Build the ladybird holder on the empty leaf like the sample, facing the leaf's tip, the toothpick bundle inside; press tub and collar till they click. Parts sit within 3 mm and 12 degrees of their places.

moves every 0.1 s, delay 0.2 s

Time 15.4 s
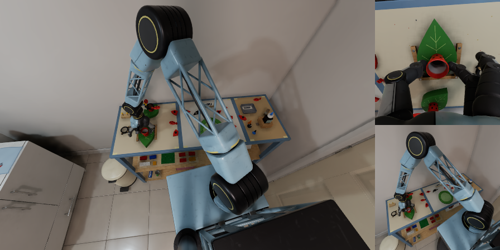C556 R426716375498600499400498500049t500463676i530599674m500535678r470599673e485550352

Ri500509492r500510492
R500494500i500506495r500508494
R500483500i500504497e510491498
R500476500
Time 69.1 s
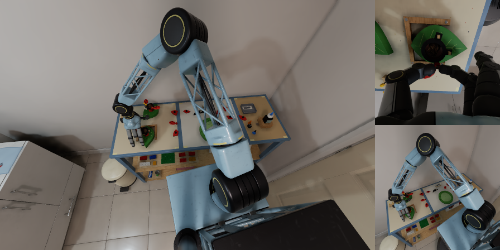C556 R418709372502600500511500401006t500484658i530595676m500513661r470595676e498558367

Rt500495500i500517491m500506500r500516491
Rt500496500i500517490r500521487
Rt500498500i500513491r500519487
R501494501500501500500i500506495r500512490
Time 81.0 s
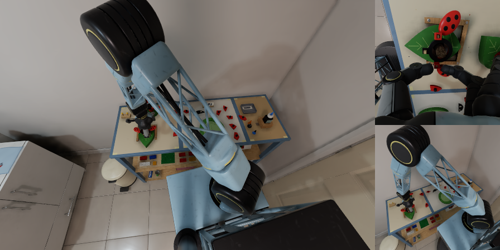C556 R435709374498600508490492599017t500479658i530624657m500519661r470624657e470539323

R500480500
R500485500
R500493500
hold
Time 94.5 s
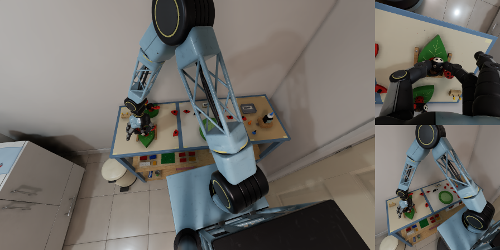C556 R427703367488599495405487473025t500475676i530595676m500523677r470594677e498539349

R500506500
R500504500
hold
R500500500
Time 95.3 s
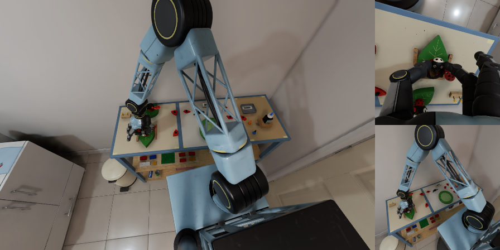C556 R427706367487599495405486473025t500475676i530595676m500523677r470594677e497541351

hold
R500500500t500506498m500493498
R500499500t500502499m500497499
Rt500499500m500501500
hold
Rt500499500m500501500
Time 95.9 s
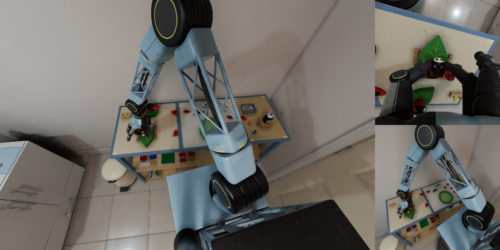C556 R427706367487599495405486473026t500474676i530595676m500524677r470594677e497541350

Rt500499500
Rt500497500m500503500
Rt500493500i500510495m500505500r500510495
Rt500494500i500517491r500517491
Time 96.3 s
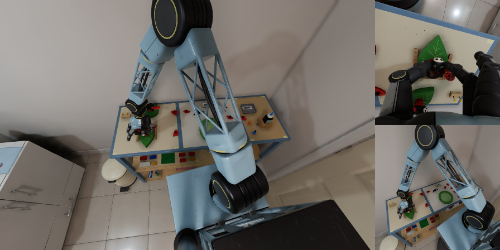C556 R427706367487599495405486473029t500473676i530595676m500525678r470594677e497541350

Rt500499500i500517490m500501500r500521487
R500490500t500501500i500516489r500519487
R500476500500499500500i500514490r500513490
R496463505501492500500i500511491r500509493
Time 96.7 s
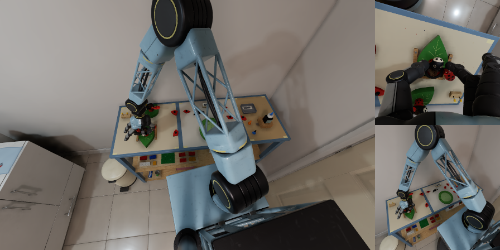C556 R427705367487599495405486473038t500468676i530611668m500529678r470612667e497541350

R490457513502485500500i500507494r500505496
R477469527502480499500r500503497
R466488539502477498500i500502498
R460507546503475498500r500501499
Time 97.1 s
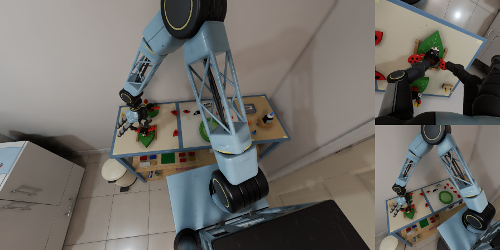C556 R424690371488599495410487459036t500469676i530623658m500528678r470624658e504535347

R459516547503474498500r500504496
R460520545504474498500
R461522545504474498500r500504496
R460524544504475498500
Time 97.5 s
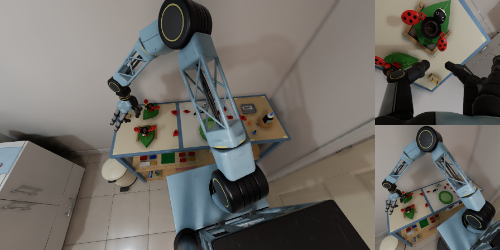C556 R408692389493600495430492429036t500469676i530624657m500528678r470622659e499549359

R461524543504476498500r500503497
R464523540504479498500
R467523537503482498500
R476521527503489499500r500503497
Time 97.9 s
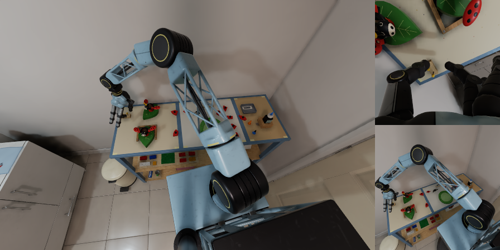C556 R392702408498600497460497408036t500469676i530624657m500528678r470622660e487571370

R485519517502495500500
R493511507
hold
Rr500503497
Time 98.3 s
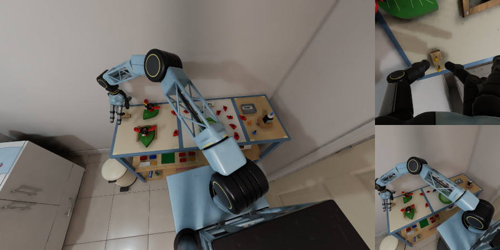C556 R383710418501600499474499404036t500469676i530624657m500528678r470621660e477589372

hold
hold
Rr500503497
hold
Rr500503497
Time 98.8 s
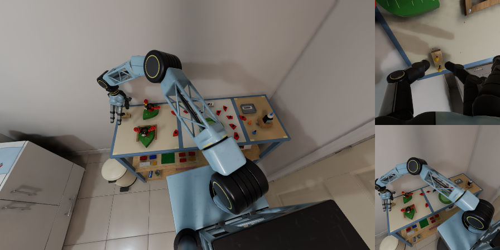C556 R383710418500600500473500404036t500469676i530624657m500528678r470619662e476590372

Rr500503497
Rr500506494
hold
R500500500t500501500
R500507501t500505500m500496500
R501515501
R501519501t500505500m500496500
R500516501t500504500m500496500
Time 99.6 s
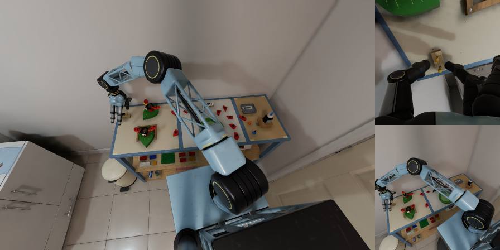C556 R383712418500600500473500404032t500471676i530624657m500527678r470619662e476591373

R500509500t500506498i500499502m500491497r500505496
R500503500t500501500i500501500m500501500r500506495
Rt500501500m500500501
Rt500511496i500496503m500486495r500501499
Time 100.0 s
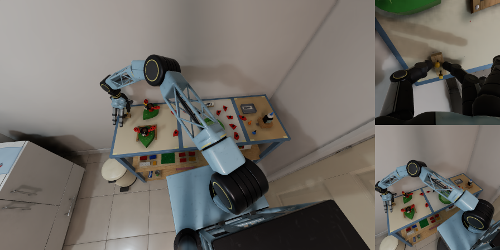C556 R383718419500600500473500404020t500477675i530624657m500520676r470620661e475595373

Rt500500501i500499500m500501501r500502498
Rt500502501m500500501r500501499
Rt500498501m500503502
Rt500503499i500503498m500494498r500496503
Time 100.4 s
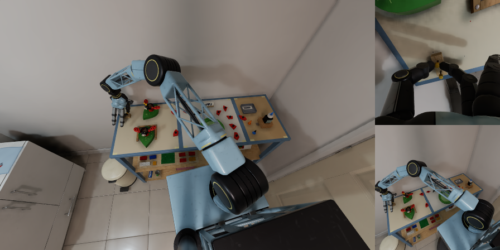C556 R383718419500600500473500404012t500480674i530619662m500516676r470623658e475595373

Rt500500501i500506495m500501501r500500499
Rt500503501m500499501r500501499
Rt500503501m500499502
Rt500505500m500496500
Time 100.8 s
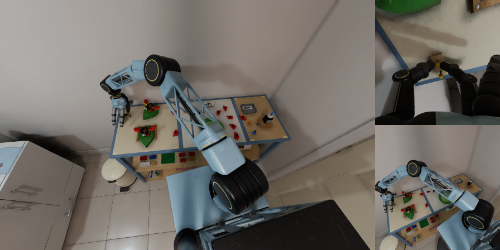C556 R383718419500600500473500404013t500480675i530622659m500517677r470622659e475595373

Rt500505500m500495500
Rt500501500m500499500
Rt500503499i500499501m500494498r500498502
Rt500505497i500495504m500490495r500493506
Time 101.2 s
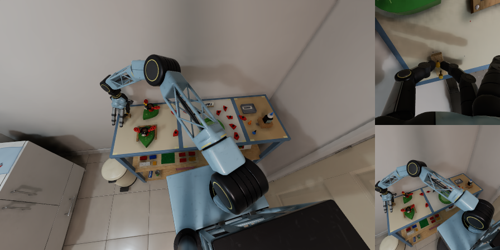C556 R383718419500600500473500404009t500484676i530625657m500516679r470625657e475595373

Rt500507497i500491508m500487495r500493506
Rt500507497m500488495r500492506
Ri500492506r500492506
Rt500507497i500492506r500492506
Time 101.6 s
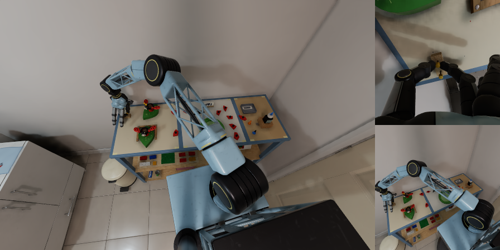C556 R383718419500600500473500404007t500484676i530619662m500514678r470619662e475595373

Ri500492506r500492505
R500499500i500492505r500492505
R500490500i500496503r500492505
R500479500r500492505
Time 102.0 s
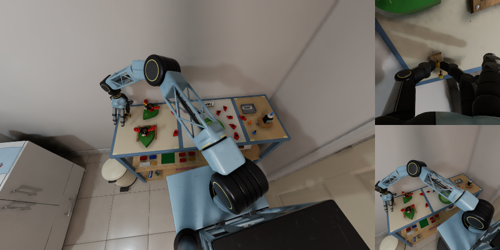C556 R383718419500600500473500404007t500484675i530610669m500514678r470609669e475595373

R500474500i500498501r500492504
R501477499i500500499
R501486500
Rr500496502
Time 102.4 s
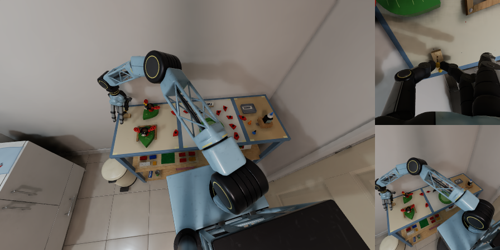C556 R383710419500600500473500404006t500484675i530605672m500514678r470599674e476591372

hold
hold
R506492493
R513483484500499500500
